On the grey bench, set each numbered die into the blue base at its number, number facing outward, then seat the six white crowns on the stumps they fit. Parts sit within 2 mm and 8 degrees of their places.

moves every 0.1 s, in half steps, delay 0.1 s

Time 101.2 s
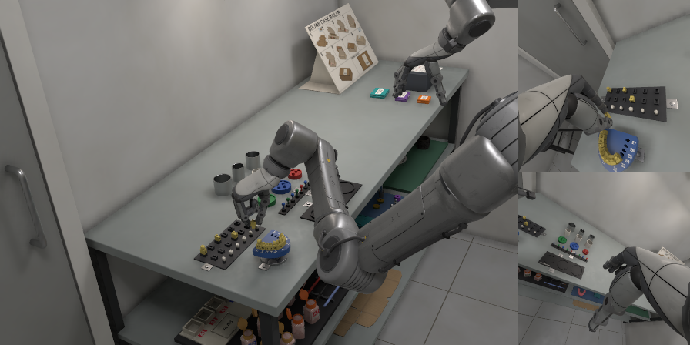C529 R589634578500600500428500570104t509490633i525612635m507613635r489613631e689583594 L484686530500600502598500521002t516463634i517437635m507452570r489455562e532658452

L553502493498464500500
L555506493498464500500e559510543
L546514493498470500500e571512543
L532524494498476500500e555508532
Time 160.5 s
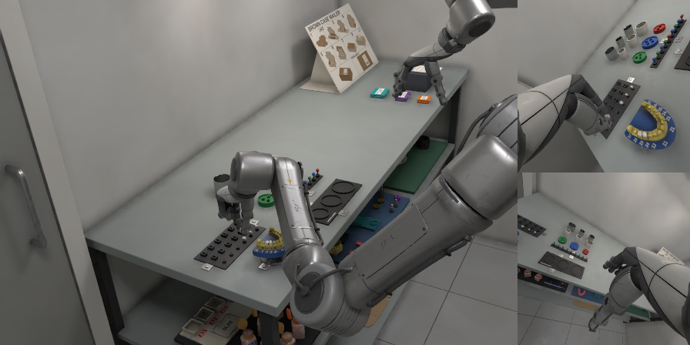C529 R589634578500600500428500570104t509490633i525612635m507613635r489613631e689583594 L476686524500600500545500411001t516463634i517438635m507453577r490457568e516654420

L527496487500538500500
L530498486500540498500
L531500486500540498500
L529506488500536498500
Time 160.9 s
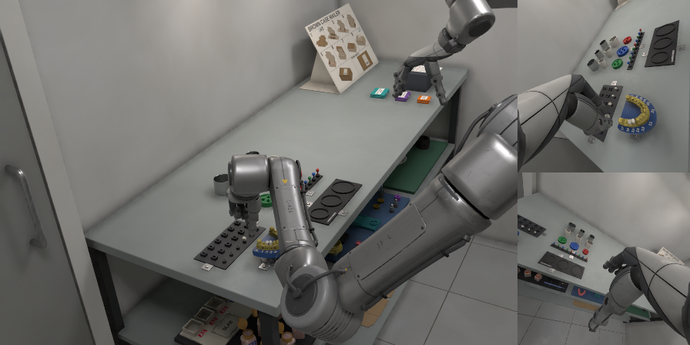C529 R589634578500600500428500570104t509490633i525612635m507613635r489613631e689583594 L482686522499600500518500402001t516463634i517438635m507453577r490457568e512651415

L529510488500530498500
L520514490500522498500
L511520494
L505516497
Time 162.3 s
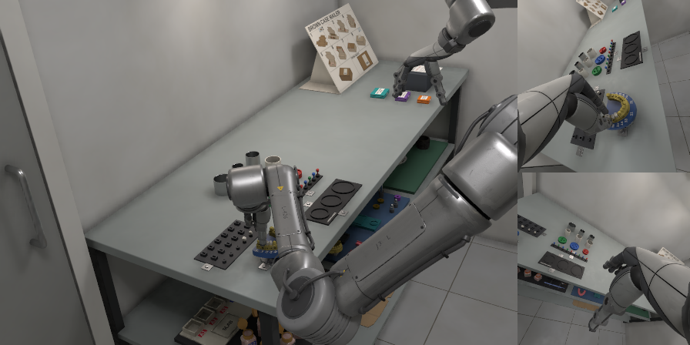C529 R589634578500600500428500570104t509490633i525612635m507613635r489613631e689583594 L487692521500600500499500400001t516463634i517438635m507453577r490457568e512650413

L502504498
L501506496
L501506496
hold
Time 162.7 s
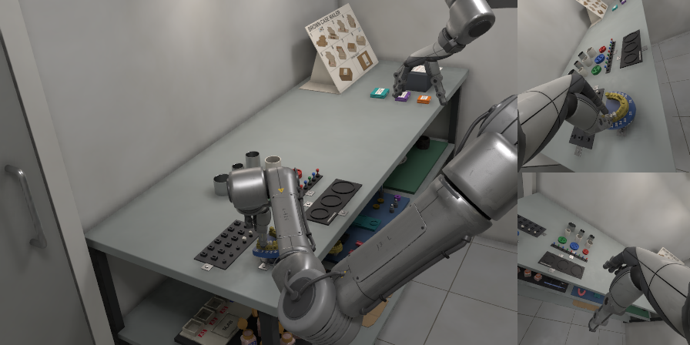C529 R589634578500600500428500570104t509490633i525612635m507613635r489613631e689583594 L487693520500600500499500400001t516463634i517438635m507453577r490457568e512651413

hold
L500498498
hold
hold
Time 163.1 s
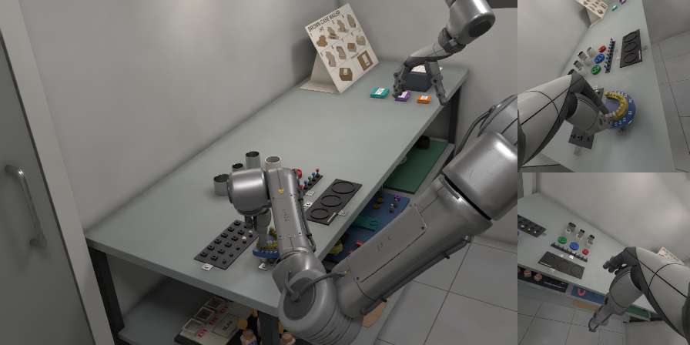C529 R589634578500600500428500570104t509490633i525612635m507613635r489613631e689583594 L487693520500600500499500400001t516463634i517438635m507453577r490457568e512651413

Lt500499500i500501500
Lt500499500i500500501
Lt500501500i500499500
hold
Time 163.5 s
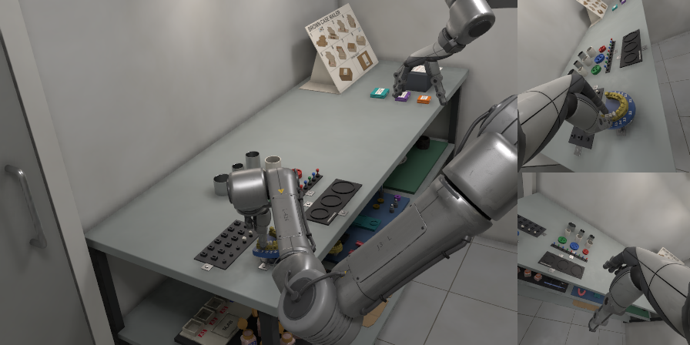C529 R589634578500600500428500570104t509490633i525612635m507613635r489613631e689583594 L487693520500600500499500400002t516463635i517438636m507453577r490457568e512651413

Lt500502500i500499499
Lt500502500i500498500
Lt500502500i500497500
Lt500501500i499497500m500500501r500500502
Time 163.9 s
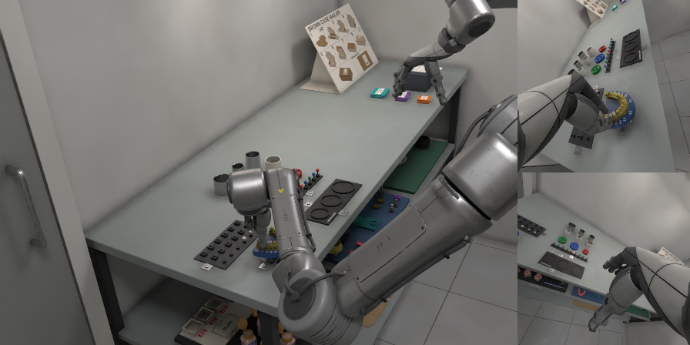C529 R589634578500600500428500570104t509490633i525612635m507613635r489613631e689583594 L487693520500600500499500400005t516466635i517436635m507453577r490457568e512651413

L500492500m500500502
L499480504r500500502
L494474517500494500500i500499500m500500502
L488480538500480500500r500500501
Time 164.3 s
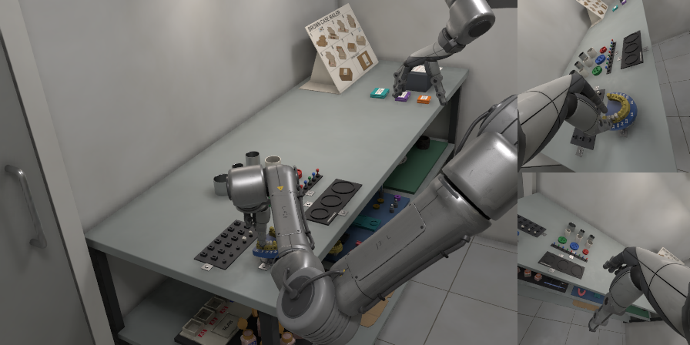C529 R589634578500600500428500570104t509490633i525612635m507613635r489613631e689583594 L486690522500600500501500400006t516466635i517434635m507453580r490457570e511650414

L485490554500468500500
L483500560502462500500
L484508558502462502500
L482510556500460502500
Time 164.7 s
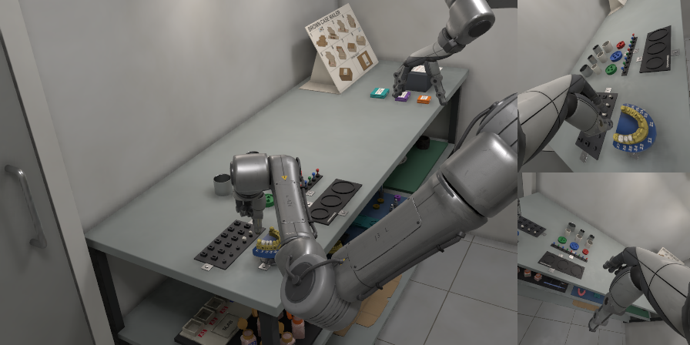C529 R589634578500600500428500570104t509490633i525612635m507613635r489613631e689583594 L482690534501600500526500403007t516466635i517434635m507453580r490457571e515653427

L483514554500460502500
L483518554502460502500
L486526546502464502500
L492534529500470502500
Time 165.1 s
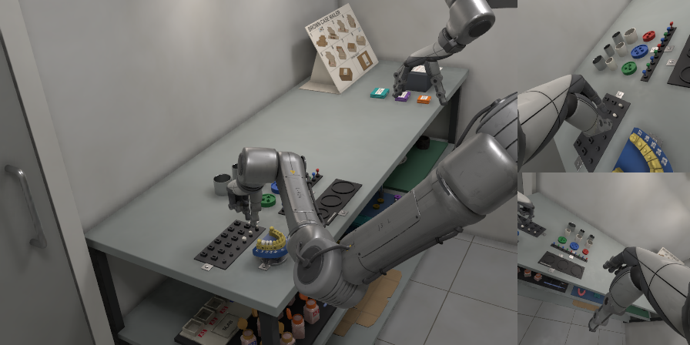C529 R589634578500600500428500570104t509490633i525612635m507613635r489613631e689583594 L479694545501600500551500414007t516466635i517434635m507453580r490457571e521654441

L497536514500480502500
L500530502502490502500
L499518496
L501508496
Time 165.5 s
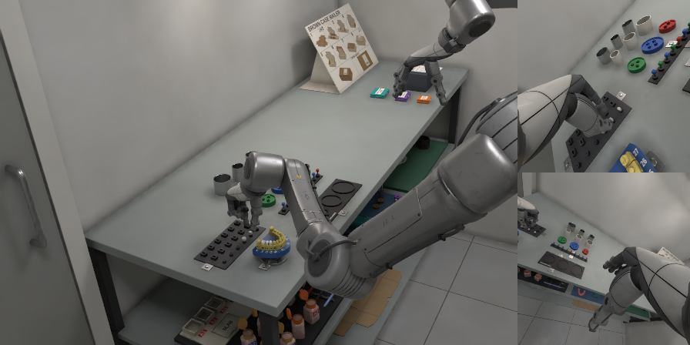C529 R589634578500600500428500570104t509490633i525612635m507613635r489613631e689583594 L478701547500600500559500419007t516466635i517434635m507453580r490457571e525656444

hold
hold
L500498498
hold
hold
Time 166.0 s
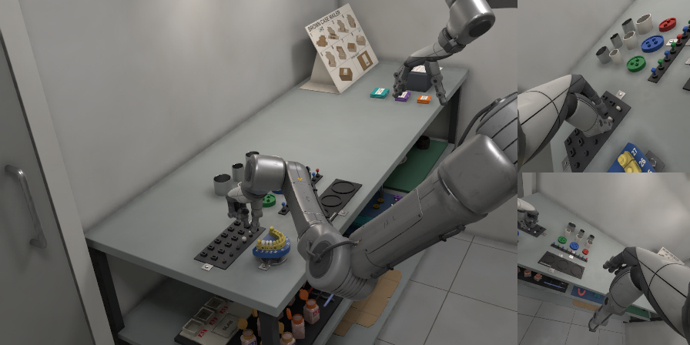C529 R589634578500600500428500570104t509490633i525612635m507613635r489613631e689583594 L478701547500600500559500419007t516466635i517434635m507453580r490457571e525656444

L501506496
L501512496
L500516498
L500514498
hold
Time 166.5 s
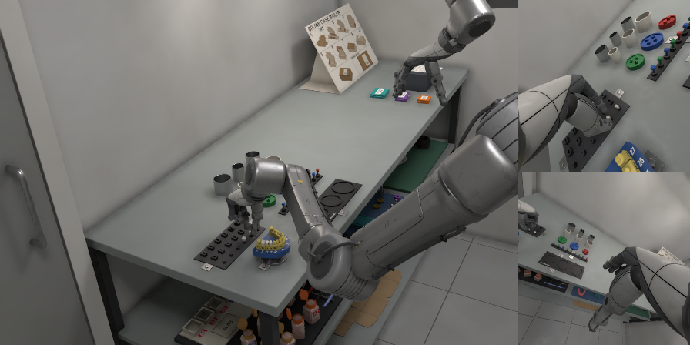C529 R589634578500600500428500570104t509490633i525612635m507613635r489613631e689583594 L478704547500600500559500419007t516466635i517434635m507453580r490457571e526657445

hold
L499498496
hold
hold
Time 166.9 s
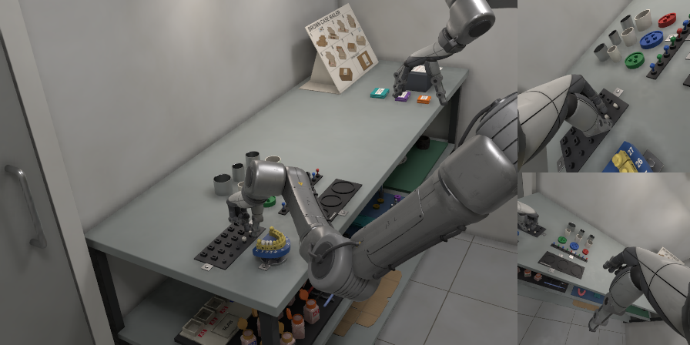C529 R589634578500600500428500570104t509490633i525612635m507613635r489613631e689583594 L478704547500600500559500419007t516466635i517434635m507453580r490457571e526657444

hold
Lt501496500i500503500
Lt501494500i500504500
Li500504500
Lt501495500i501504500
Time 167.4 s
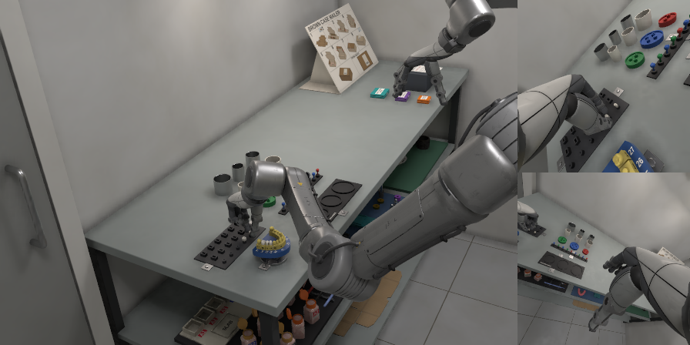C529 R589634578500600500428500570104t509490633i525612635m507613635r489613631e689583594 L478704547500600500559500419000t517461635i517437635m507453580r490457571e526657444

Lt501495500i501505500
Lt500498499i500502499m500500499
Lm500500498r500500499
Lr500500498
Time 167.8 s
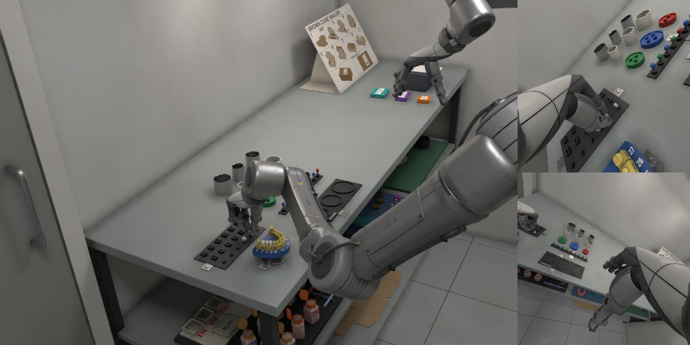C529 R589634578500600500428500570104t509490633i525612635m507613635r489613631e689583594 L478704547500600500559500419000t517460635i517438635m507453579r490457571e526657444

L500492498m500500498
L500478498
L501464496500492500500
L501454496500478500500
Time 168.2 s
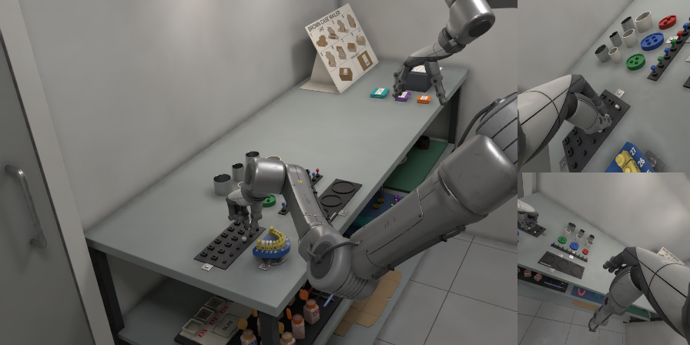C529 R589634578500600500428500570104t509490633i525612635m507613635r489613631e689583594 L478701547500600500561500420000t517460634i517438635m507453578r490457569e525657444

L505452495500468500500
L510454490500462500500
L515460485500460500500e517504518
L518466481498460500500
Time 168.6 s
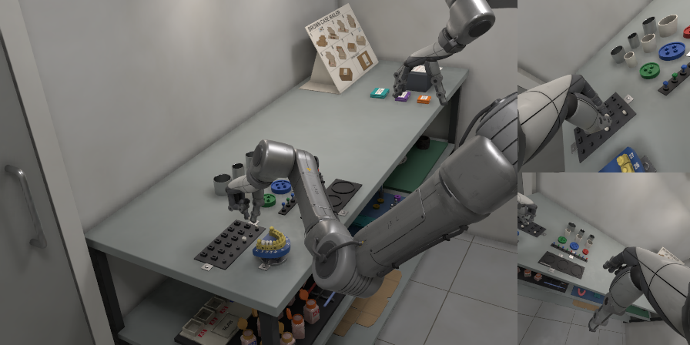C529 R589634578500600500428500570104t509490633i525612635m507613635r489613631e689583594 L480691546500600501579500439000t517460634i517438635m507453578r490457569e529658447

L521472476498460500500
L526478473500460500500
L526484471500460502500e509504506
L529490469498460500500e500498502
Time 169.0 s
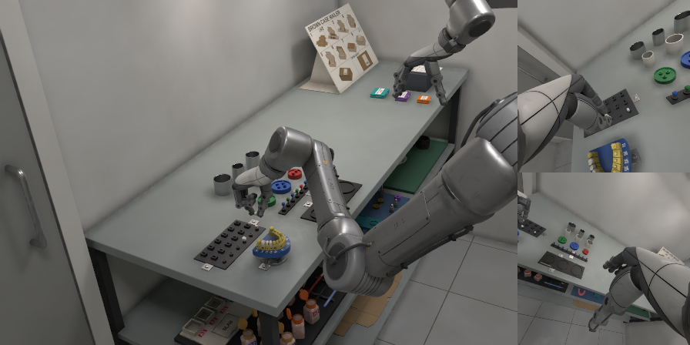C529 R589634578500600500428500570104t509490633i525612635m507613635r489613631e689583594 L485687541500600501593501464000t517460634i517438635m507453578r490457569e533660449

L527494467498460500500e493494503
L529498467498460500500e507500508
L531498468498460500500e520508512
L536500467498462500500
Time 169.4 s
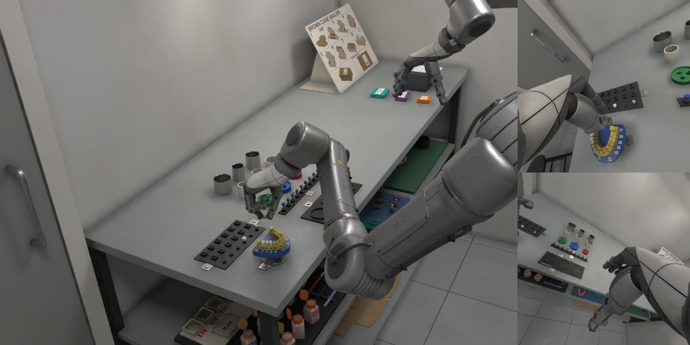C529 R589634578500600500428500570104t509490633i525612635m507613635r489613631e689583594 L491686535500600501600500492000t517460634i517438635m507453578r490457569e535661449

L534506466498464500500
L529512469498470500500
L521518476498480500500
L511522486498490500500
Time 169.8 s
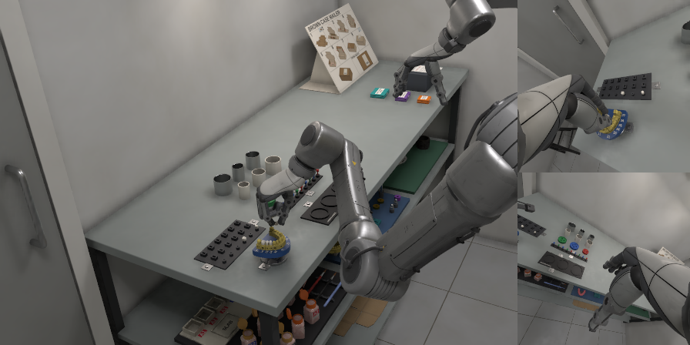C529 R590634578500600500428500570104t509490633i525612635m507613635r489613631e688583594 L497688529500600500599500513000t517460634i517438635m507453578r490457569e541665450

L504518493
L501508496
hold
hold
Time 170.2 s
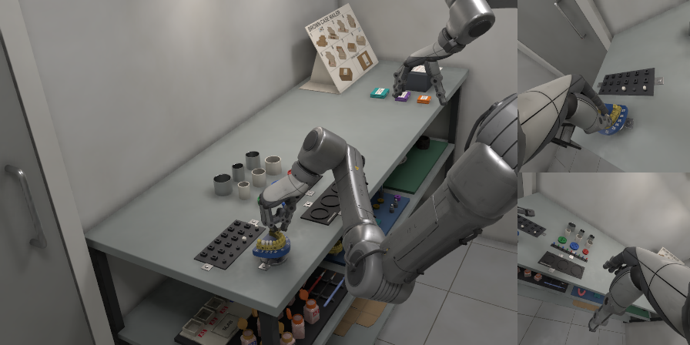C529 R589634578500600500428500570104t509490633i525612635m507613635r489613631e688583594 L497690528500600500599500514000t517460634i517438635m507453578r490457569e542665449

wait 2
L501502496500496500500
L501504496500490500500
L503504496
L500504498
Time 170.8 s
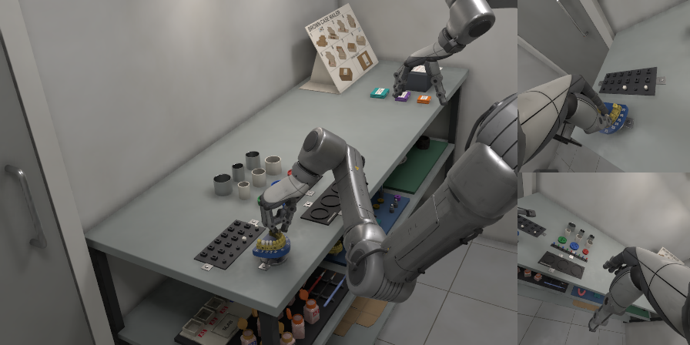C529 R589634578500600500428500570104t509490633i525612635m507613635r489613631e688583594 L497691528500600500598500519000t517460634i517438635m507453578r490457569e543665451

L501506496
L499504496
L499504496
L498504498
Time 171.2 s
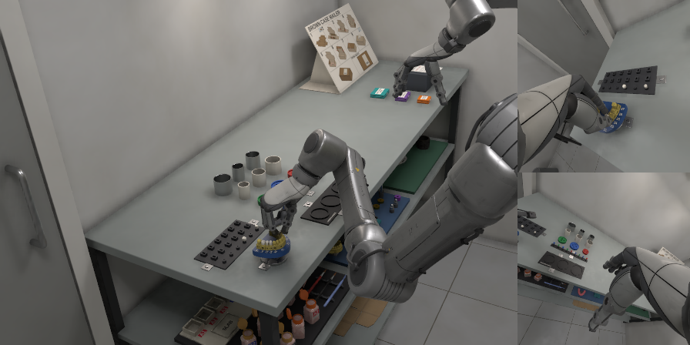C529 R589634578500600500428500570104t509490633i525612635m507613635r489613631e688583594 L497693528500600500598500519000t517460634i517438635m507453578r490457569e543666450

hold
hold
hold
hold
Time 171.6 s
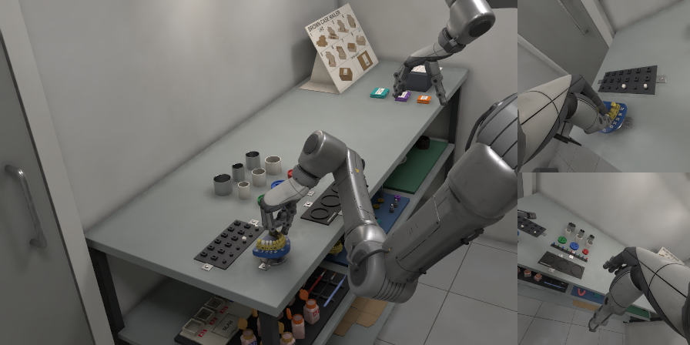C529 R589634578500600500428500570104t509490633i525612635m507613635r489613631e688583594 L497693528500600499598500519000t517460634i517438635m507453578r490457569e543666450

hold
Lt500499500i500501500
Lt500499500i500500501
Lt500501500i500499500
